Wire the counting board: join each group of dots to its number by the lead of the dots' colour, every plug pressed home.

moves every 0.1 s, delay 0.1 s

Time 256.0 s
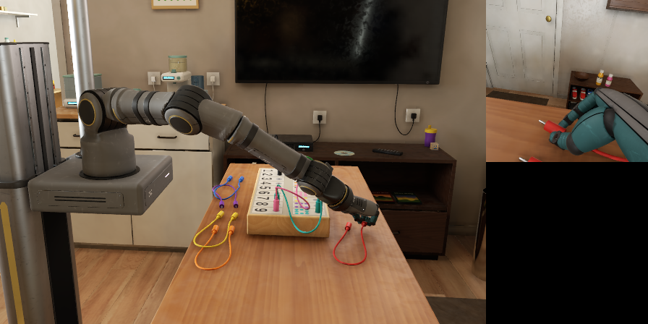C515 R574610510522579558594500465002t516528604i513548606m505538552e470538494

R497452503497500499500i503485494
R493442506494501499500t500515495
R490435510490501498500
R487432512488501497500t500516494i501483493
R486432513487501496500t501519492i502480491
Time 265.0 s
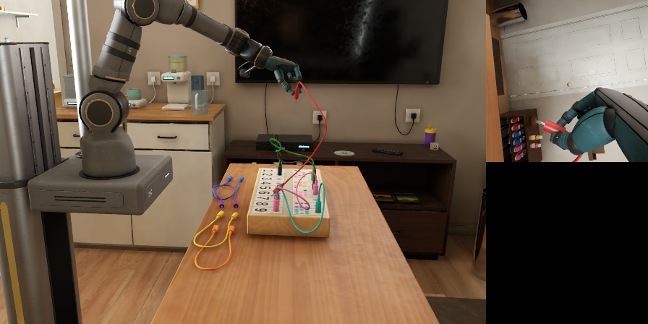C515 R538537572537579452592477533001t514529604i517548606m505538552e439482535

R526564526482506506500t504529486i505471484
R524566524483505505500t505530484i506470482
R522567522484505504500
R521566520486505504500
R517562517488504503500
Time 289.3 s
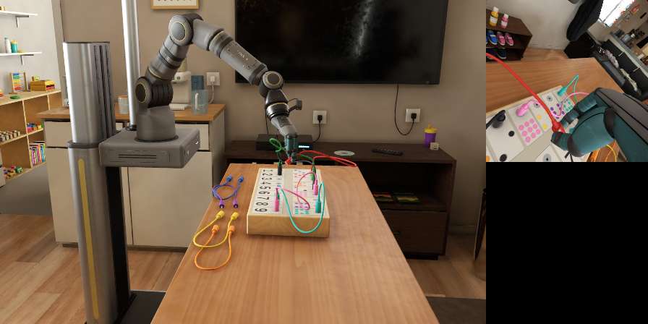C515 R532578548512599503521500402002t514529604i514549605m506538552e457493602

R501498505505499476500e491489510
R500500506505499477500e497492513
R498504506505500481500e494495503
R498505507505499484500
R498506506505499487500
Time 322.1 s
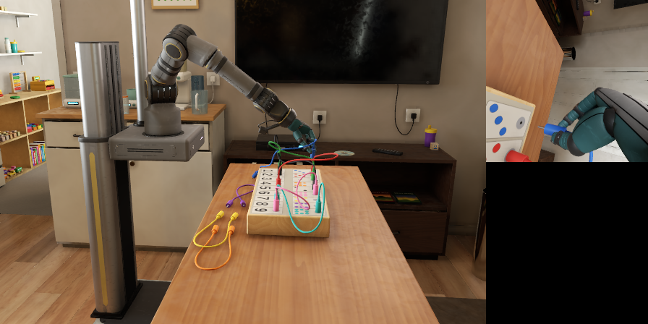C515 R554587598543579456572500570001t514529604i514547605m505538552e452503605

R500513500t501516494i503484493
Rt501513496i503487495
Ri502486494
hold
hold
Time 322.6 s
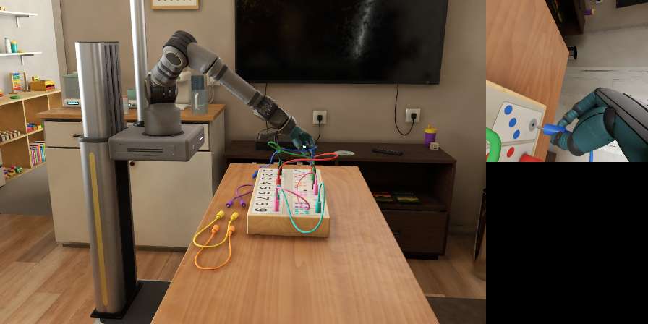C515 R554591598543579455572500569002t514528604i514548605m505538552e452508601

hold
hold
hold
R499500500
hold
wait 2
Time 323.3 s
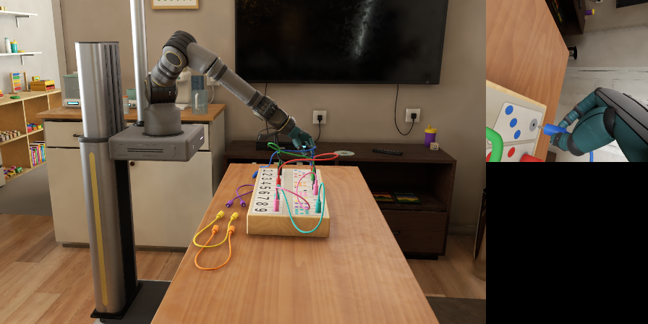C515 R554591598543579455572500569003t514527605i513547605m505538552e452508601

R502502500
R503503500i502488495
R503504500
R502504500
R501504500
R500505500t501513496
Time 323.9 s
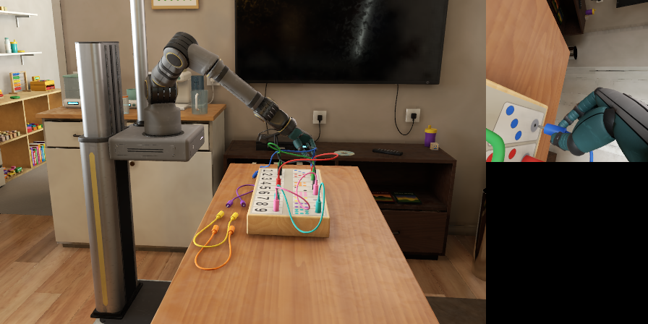C515 R554592598543579455572500569002t514528604i513548605m505538552e453509601

R500507500i502488496
R500507500
R500506500
hold
Rt502515495i503484494
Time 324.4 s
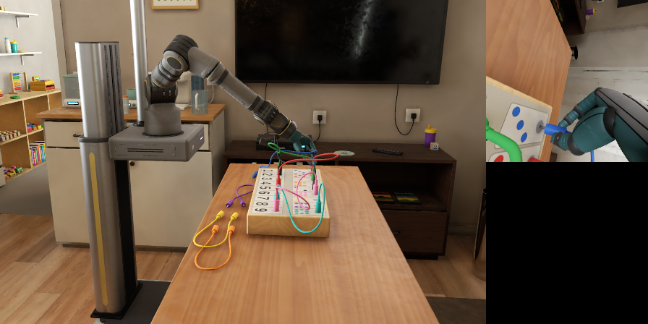C515 R554595598543578455572500570002t513528604i513548606m505538552e453511600

Rt503517493i504482492
Rt503520492i504479490
Rt503523490i505477489
R499502500t504526488i506474486
R498502500
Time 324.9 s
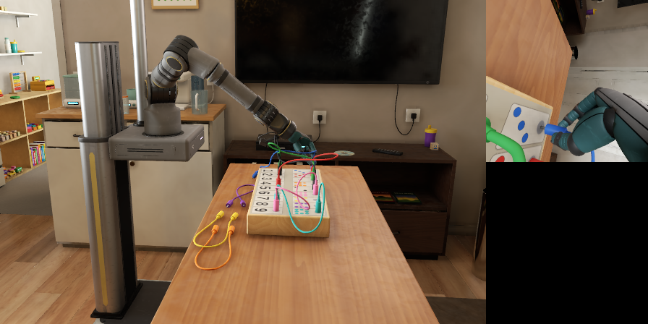C515 R554595598543578455572500570002t513528604i513548605m505538552e453511600

R497504501
R498506500
R498508500
R499509499
R498509499
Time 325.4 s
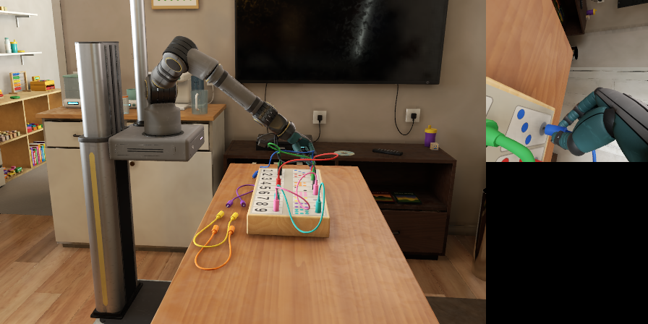C515 R554596599543578455572500570001t514529604i513548605m505538552e453512599

R499510499
R499511498
R500512498
R500511498
R500508499
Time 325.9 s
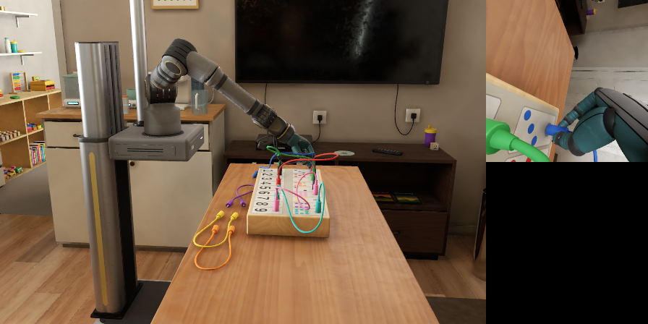C515 R553598599544578455572500570001t512529604i513548605m505538552e452514598

hold
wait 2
R500504498t506523490i505476488
R500502498t503511497i502489496
R500500499t500499500i499500500
R500499499i500501500
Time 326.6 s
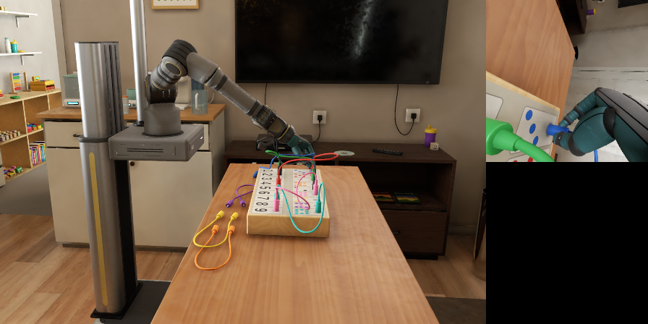C515 R553598599543578455572500570001t512530604i513549606m505538552e452514598

R501497499t500498500i500501500
R500495500t500498500i500501500
R496488504t500496500i500503499
R492482508502500502500t501492500i500509499m500499504
R492478508506500506500i500507499m500497505
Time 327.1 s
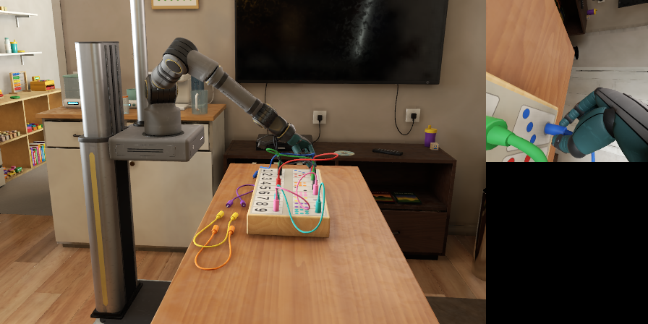C515 R553597599543579455572500570006t511526604i513552606m505538552e452512599

R495477506510500510500i500505500m500500505
R499476502514500513500m500500505e522466542
R502475499516500515500m500501505
R503474498517501516500m500500504
R504474497517501516500
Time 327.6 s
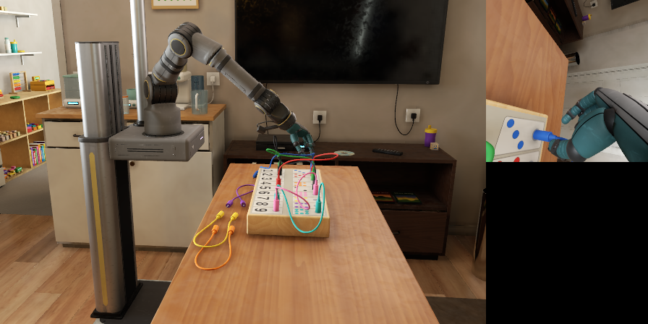C515 R551588601532588467572500570016t512519604i513559605m505537560e457500610

R502472497516500516500
R502469497515500514500
R501467498513500513500
R501468498510500511500
R501477499507500507500
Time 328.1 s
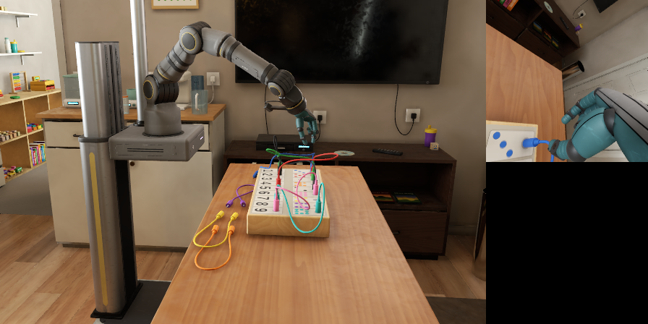C515 R551577601513598487572499569016t512519604i513560605m505537562e463500617

R501487499
hold
hold
hold
R498498502500505500500
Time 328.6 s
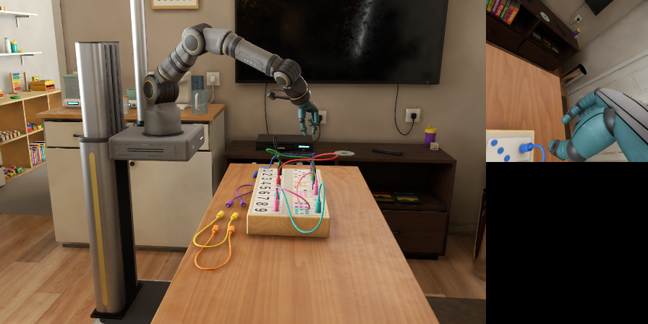C515 R551571601507599493572500569016t512519604i513560605m505537562e465501617

R496496504500511500500
R493493507499517500500
R492492508499521500500
R491493509499523500500
R491494509499524499500
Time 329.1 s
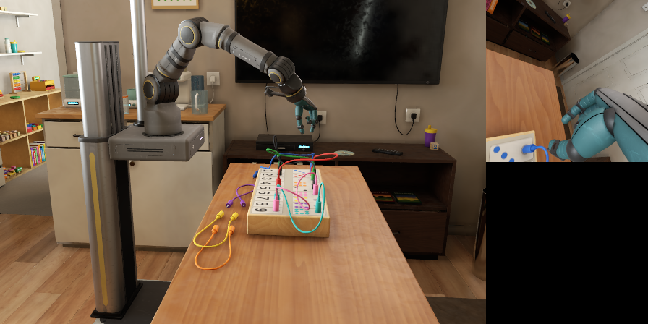C515 R549569602506599491583500555016t512519604i513560605m505537562e462495621

R491496509499525499500
R491498509499525499500
R491499510499525500500
R491500510499525500500
R491500510499525501500
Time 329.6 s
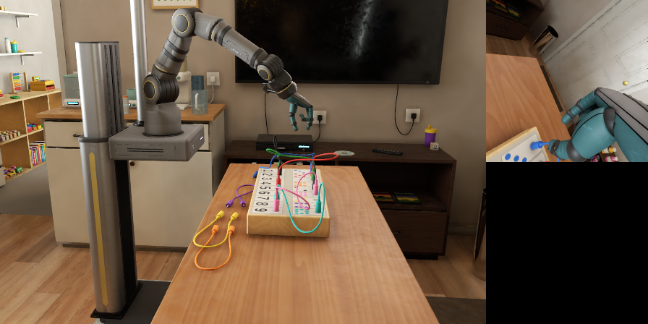C515 R546568606503599488597500524016t512519604i513560605m505537562e456487630

R491500509499525500500
R491499509499525500500
R491499509499525500500
R491499509499525500500
R492500509499525500500
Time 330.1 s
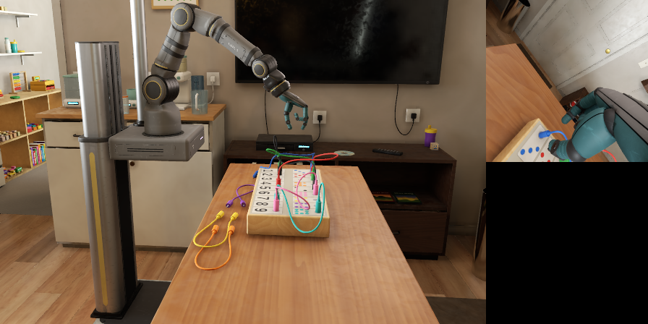C515 R542568610498599487599500489016t512519604i513560605m505537562e453483641

R492500509499525500500
R492500509499526500500
R492499509499526501500
R492499509499526501500
R492499509499526501500
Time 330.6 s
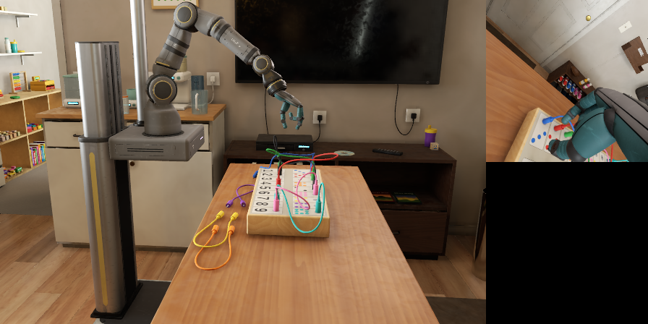C515 R538569614493599487590501456016t512519604i513560605m505537562e454482654

R492499509499525500500
R492499509499525500500
R491499509499525500500
R491499509499526501500
R491499508499526501500
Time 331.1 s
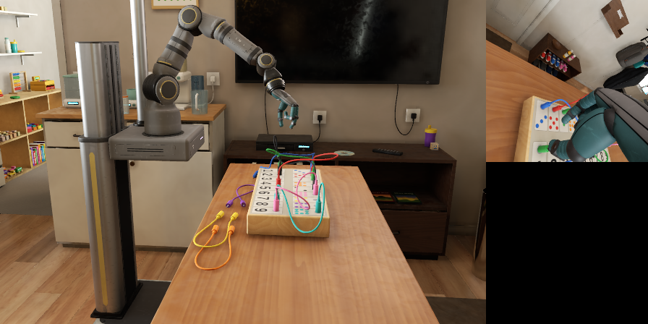C515 R534568617489599490570500428016t512519604i513560605m505537562e455485666

R492500508499525501500
R492500508499525501500
R492500509499525501500
R491500509500525501500
R491500509500525501500
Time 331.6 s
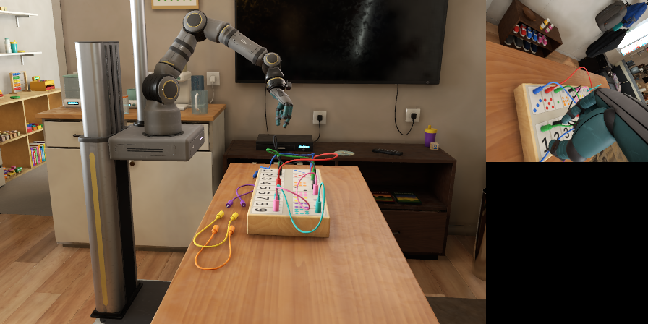C515 R531568621485599493541500409016t512519604i513560605m505537562e458489674

R491500508500524501500
R492500507500523501500
R493500507500522501500
R493500505500519501500
R494500505500517501500
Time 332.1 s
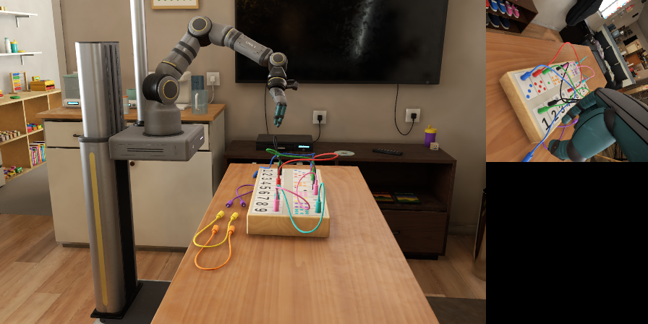C515 R527568625483598498509500400016t512519604i513560605m505537562e461493678

R495500504500514501500
R496500503500511501500
R497500502500507501500
hold
hold
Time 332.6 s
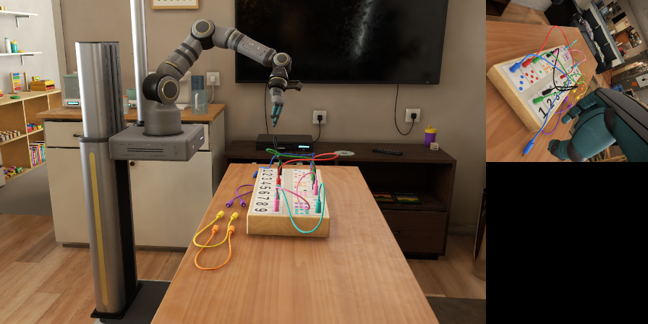C515 R525568626481598501492500400016t512519604i513560605m505537562e464496679

hold
B500499500
B500490500
B500475501
R500500496 B500460502
B500452502
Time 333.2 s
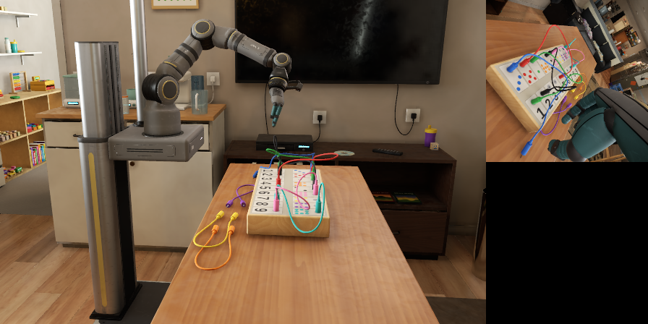C515 R525568624481598501492499400016t512519604i513560605m505537562e464496675

B499454501
B499466501
B500483501
R501499503500500500500
hold
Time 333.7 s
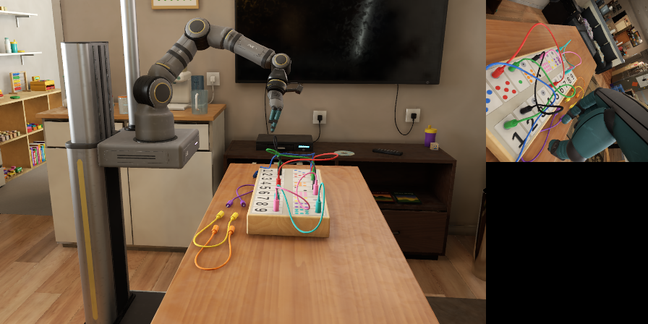C515 R523568604481598501493500400016t512519604i513560605m505537562e462496657

hold
hold
hold
hold
R498500501500505500500
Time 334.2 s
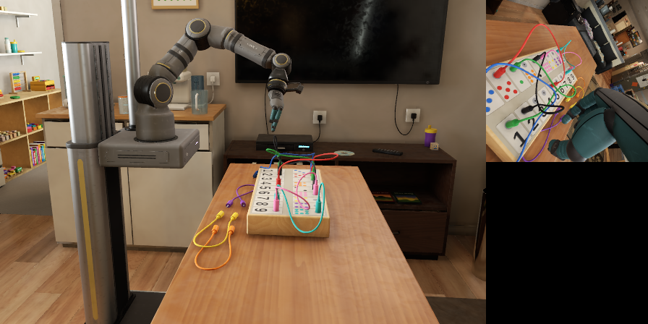C515 R523568605481598501493500400016t512519604i513560605m505537562e462496657

R496500502500510500500
R494500504500516501500
R493500506500519501500
R492500506500522501500
R491500507501523501500
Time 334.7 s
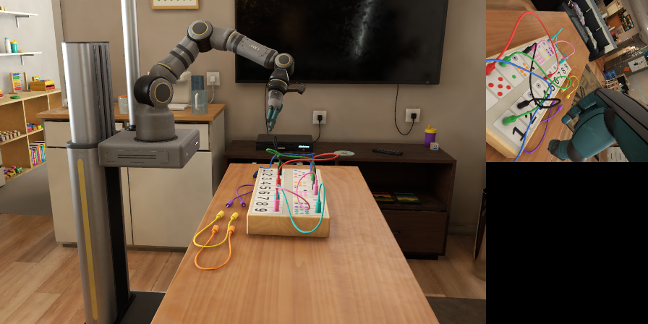C515 R521568607481598504476500403016t512519604i513560605m505537562e463498658

R491500507501523501500
R491500507501523501500
R491500507501523501500
R491500507501524501500
R491501506501524501500
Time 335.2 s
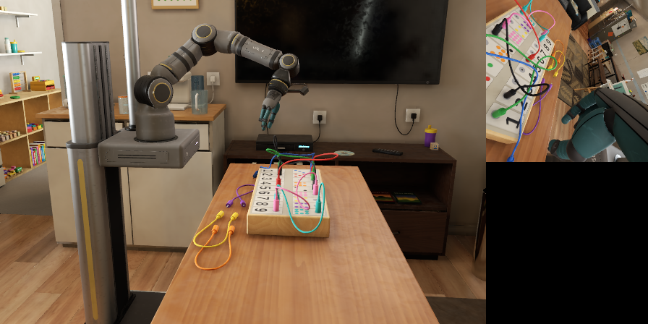C515 R518568610483598511447500415016t512519604i513560605m505537562e467501657

R491503506501524501500
R491510507501524501500
R491520507501523501500
R491536507501522501500
R492549506501520500500
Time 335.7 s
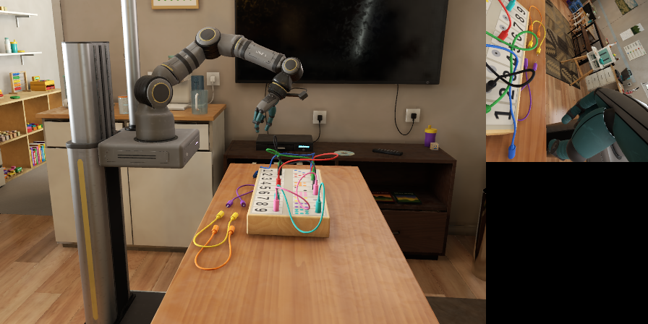C515 R514572613487598517422500437016t512519604i513560605m505537562e470504656

R492555505500517500500
R493554505500513500500
R495548505500509500500
R496542505501506500500
R497535505
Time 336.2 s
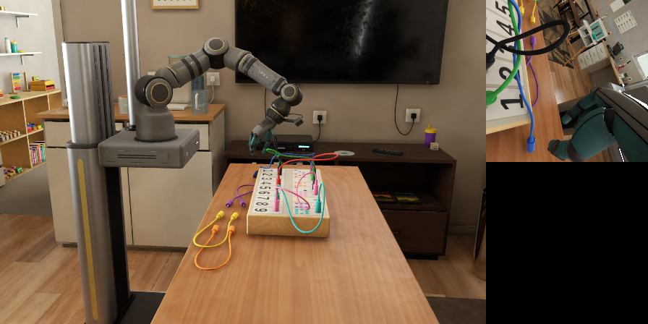C515 R512592616490598519411500454016t512519604i513560605m505537562e476512656

R497527504
R498518503
hold
hold
hold
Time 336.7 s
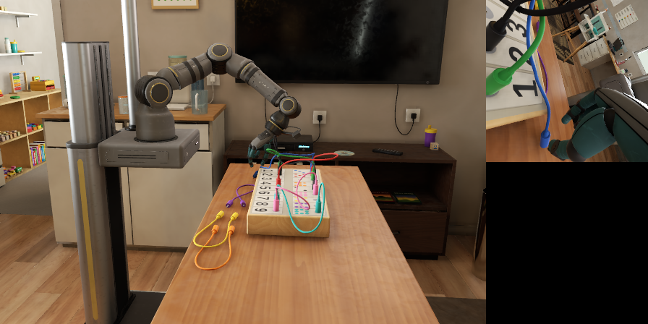C515 R511602617490597520410500456016t512519604i513560605m505537562e479517656

hold
R499506501499499499500
R499513502498499499500
R498518504497498499500e500511509
R499518504e501512508
R499516503498499499500
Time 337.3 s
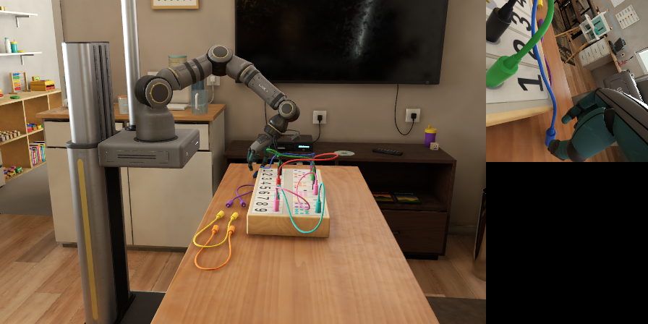C515 R510605618491598518411500455016t512519604i513560605m505537562e479518657

R499512502
R499508500
hold
hold
hold
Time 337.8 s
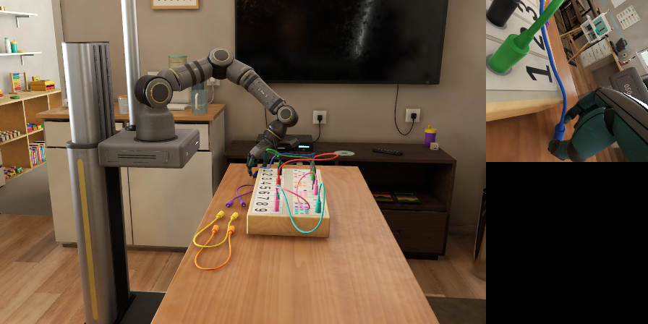C515 R510610619491598517411500454016t512519604i513560605m505537562e479521659

hold
Rt501504500i500496500
hold
Ri499496500
Rt500503500i500496500
Ri500495500
Rt500503501i501495500
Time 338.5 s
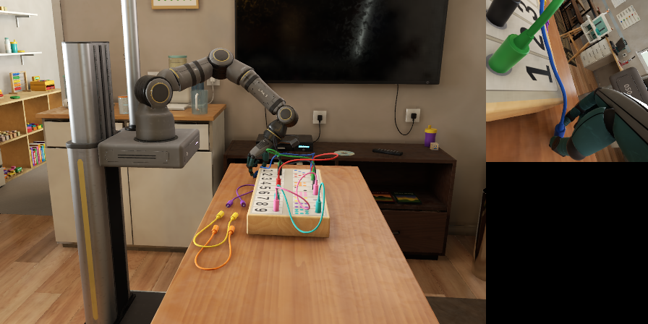C515 R510610619491598517411500454009t513524604i513554605m505537562e479521659

Ri501495500
Rt500503500i501495500
Rt500505500i500495500
Rt500504499i500497499
Rt500511497i501491496m500500499
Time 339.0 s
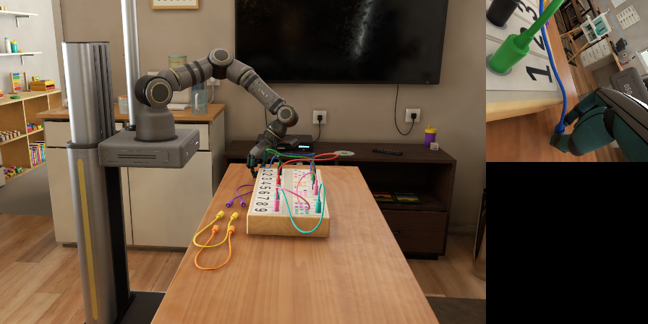C515 R510610619491598517411500454004t513526605i513549606m505537562e479521659

Rt502517494i503484493m500500497
Rt502519493i503482492
Rt502519493i503482492m500500497
Rm500500497
Rt505517494i498482492
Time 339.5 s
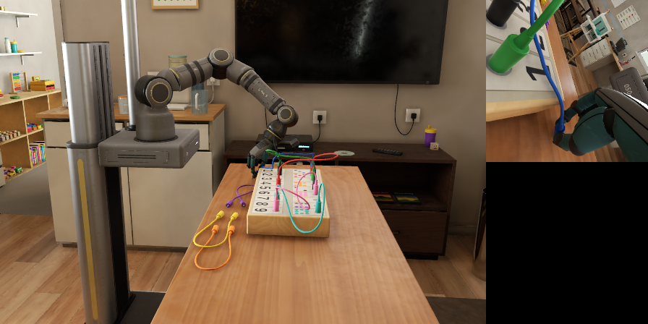C515 R510610619491598517411500454000t510530604i518548605m506537558e479521659

Rt507517494m500500497
hold
R500498500
R500496500m500500498
R500492499
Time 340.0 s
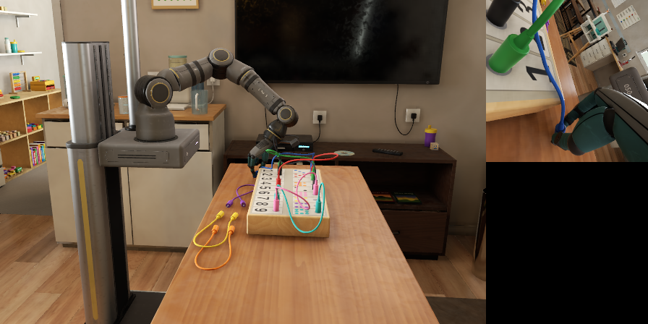C515 R510609619491598517411500454001t513528604i513548605m506537555e479521659

R500487499
R500486499m500501499
R500489499
hold
hold
